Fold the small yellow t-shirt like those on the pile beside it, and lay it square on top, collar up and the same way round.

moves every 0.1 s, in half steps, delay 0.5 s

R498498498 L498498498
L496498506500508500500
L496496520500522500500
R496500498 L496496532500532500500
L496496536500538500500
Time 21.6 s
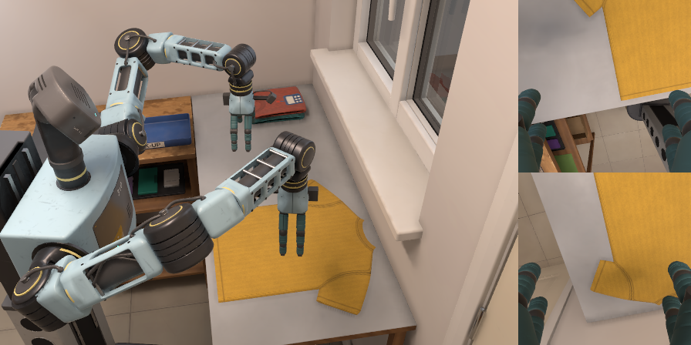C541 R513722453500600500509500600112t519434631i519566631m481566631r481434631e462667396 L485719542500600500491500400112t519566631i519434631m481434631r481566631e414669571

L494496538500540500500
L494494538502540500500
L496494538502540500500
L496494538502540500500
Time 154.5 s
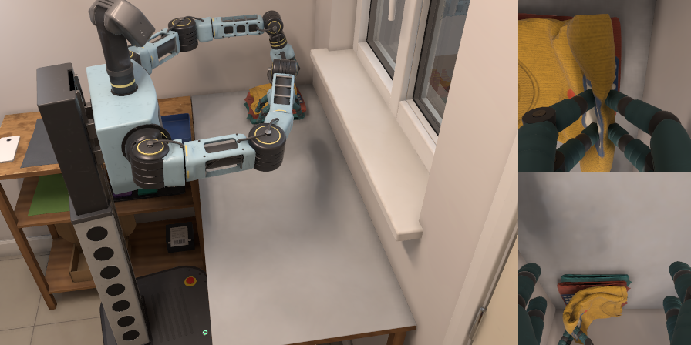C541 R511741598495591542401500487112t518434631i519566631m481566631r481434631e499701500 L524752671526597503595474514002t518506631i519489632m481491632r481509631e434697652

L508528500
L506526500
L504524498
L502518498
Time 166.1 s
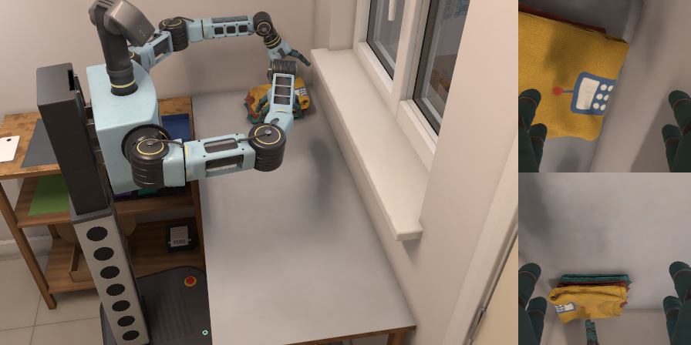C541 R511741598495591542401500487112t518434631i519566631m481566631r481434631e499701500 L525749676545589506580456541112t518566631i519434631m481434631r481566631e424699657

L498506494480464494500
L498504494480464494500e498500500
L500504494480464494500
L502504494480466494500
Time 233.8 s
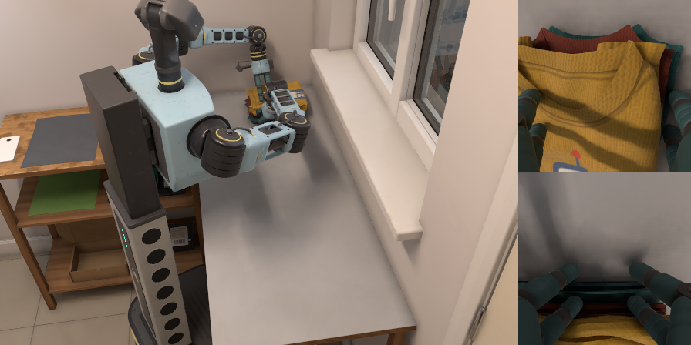C541 R506779642493587549401500487044t518470631i519530631m481531632r481470631e517718539 L500771676513594469493532594112t519567631i519434631m481434631r481566631e425705659

R502498480 L498496508504500500500t500499500r500500501
R502498478 L498496508r500501500
R502498478 L498496510
R500498478 L498496508502500500500
R502498478 L498496508
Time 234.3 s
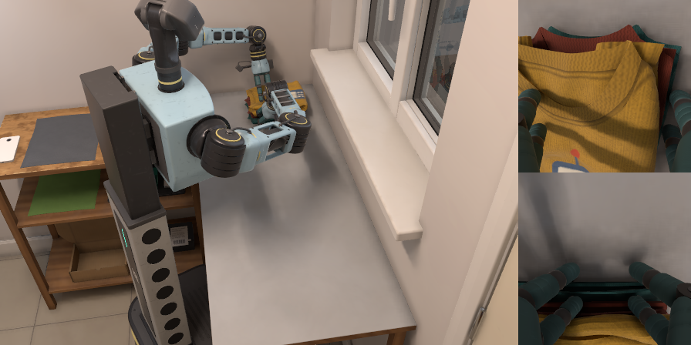C541 R507779641494587550401500487044t518470631i519530631m481531632r481470631e518718538 L500771677513594470493531595112t519567631i519434631m481434631r481565631e425704659

R500498482 L498496504502500500500
L498498500
hold
hold
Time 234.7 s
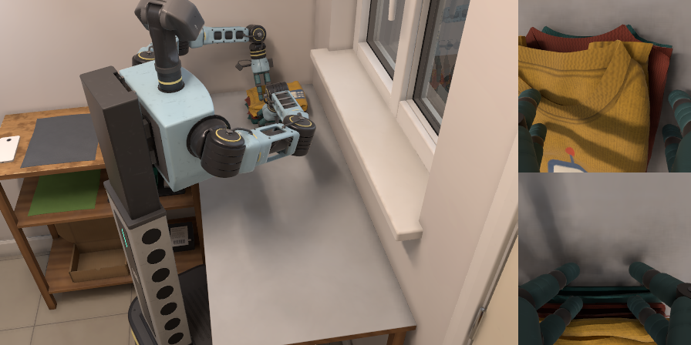C541 R507779638494587550401500487044t518470631i519530631m481530632r481470631e521719535 L500770678513595471493530595112t519566631i519434631m481434631r481566631e426704659

hold
R500492488t500494500i500506500m500505500r500494500 L498490496
R500488480t500483500i500518500m500517500r500482500 L498482496
R500484472t500473500i500529500m500529500r500471500 L498476496
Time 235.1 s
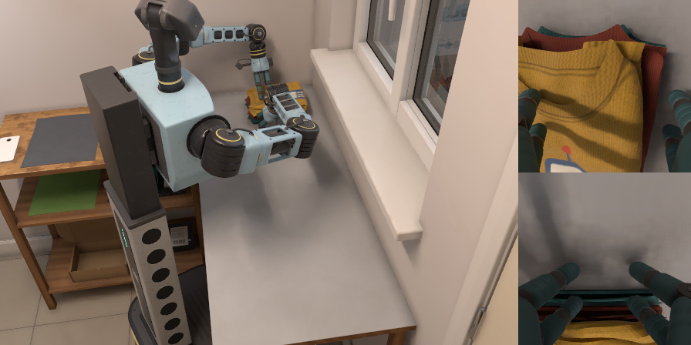C541 R507778636494587550401500487044t518470631i519530631m481530632r481470631e522719534 L500770679513595471493530595112t519566631i519434631m481434631r481566631e426704659

R500480466t500470499i500531499m500531499r500469499 L498472496
R500478462500498498500t500480499i500522499 L498470498
R500476460 L498468498
R500472458 L498468498
R502470458 L498468496
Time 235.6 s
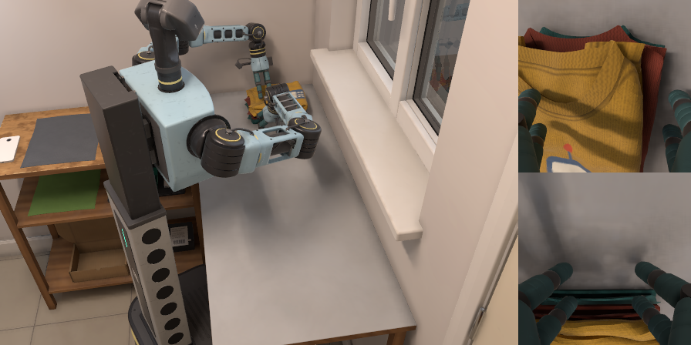C541 R507777634494587550401500487074t518454632i519544632m481544632r481456632e525718531 L500768679513595471493530595112t519566631i519434631m481434631r481566631e425704659

R502466458m500501500 L496468496502498500500
R500464456498500500500 L496468496506498498500
R500462456 L494470494508496496500
R500460456496500500500 L494470492508496496500
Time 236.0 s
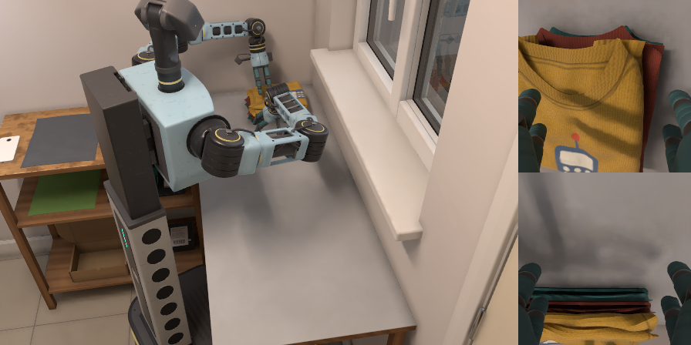C541 R507773628494587550401501487112t518434631i519566631m481565631r481434631e529717526 L500763679513595471493530595112t519566631i519434631m481434631r481566631e425702660

R502458456 L494470490508496496500
R502458458 L494472488508496496500
R502458458496500500500 L494472488508496496500
R502456460 L494474486508496496500
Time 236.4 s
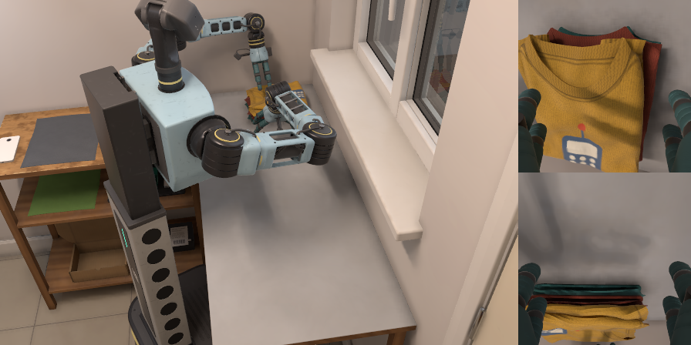C541 R508767620494587549401501487112t518434631i519566631m481566631r481434631e533714520 L499758679514596475492527596112t519566631i519434631m481434631r481566631e422700660

R500458462 L492476486508496496500
R502458466 L492480484508496496500
R502458468498500500500 L492482484508498496500
R502460470 L494482484508498496500
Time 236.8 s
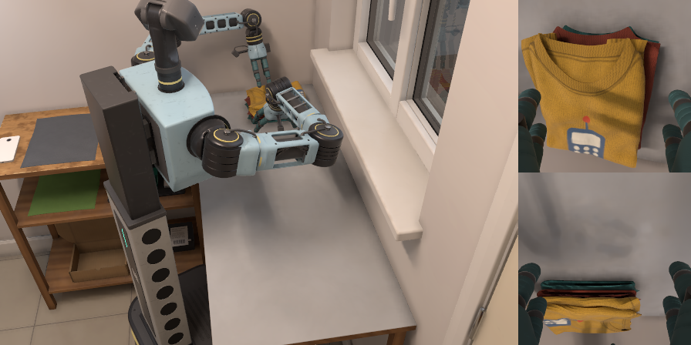C541 R508760614494588548401501487112t518434631i519566631m481566631r481434631e537711515 L498754678517596479490523597112t519566631i519434631m481434631r481566631e418698661

R502464474496500500500 L494484486506498496500
R502466478 L494488486506498496500
R500470480 L494490488504498498500
R500472484 L494492488504498498500
